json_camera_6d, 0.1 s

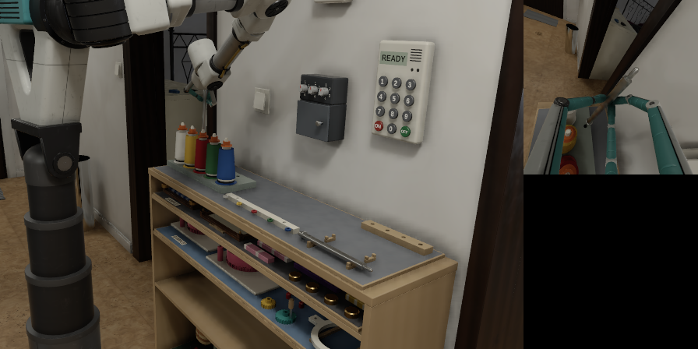R -189 -258 1657, -8 28 96, 100 1 8, 8, tips 0 -16 199, 6 5 198, -5 5 197. Base. Camera 477, 3 -96 -28
{"arm": {"position": [-0.189, -0.258, 1.657], "rotation": [-0.008, -0.960, 0.280, 0.997, 0.014, 0.079], "gripper": 0.008, "thumb": [0.000, -0.016, 0.199], "index": [0.006, 0.005, 0.198], "middle": [-0.005, 0.005, 0.197]}, "base": [0.000, 0.000, 0.000]}

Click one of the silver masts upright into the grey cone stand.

{"arm": {"position": [-0.194, -0.217, 1.673], "rotation": [-0.017, -0.962, 0.271, 0.996, 0.008, 0.091], "gripper": 0.010, "thumb": [0.000, 0.010, 0.189], "index": [0.001, -0.013, 0.193], "middle": [-0.001, -0.012, 0.193]}, "base": [0.000, 0.000, 0.000]}
